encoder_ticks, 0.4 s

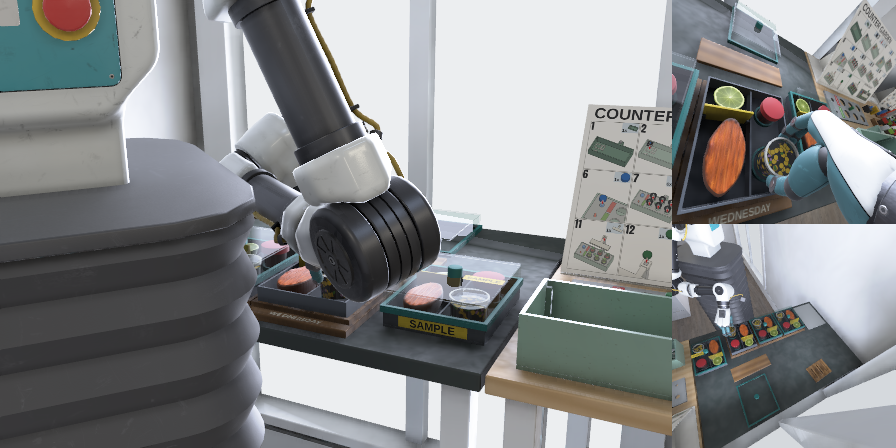R joints -27 18 124 -22 -94 87, 230 -389 70, 0 0 -100, 17 -99 0, 48, tips 15 15 125, 24 78 126, 6 78 125, -10 42 56, -22 42 51. Torso joints 392. Base. Camera -701 4 439, 88 -37 -28, -39 -92 -2
1737,2250,3464,1802,977,3042,48,15,15,125,24,78,126,6,78,125,-10,42,56,-22,42,51,392,0,0,2048

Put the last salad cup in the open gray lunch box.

1737,2235,3435,1790,1008,3046,33,15,30,123,23,71,125,6,71,124,-11,43,56,-22,42,51,392,0,0,2048
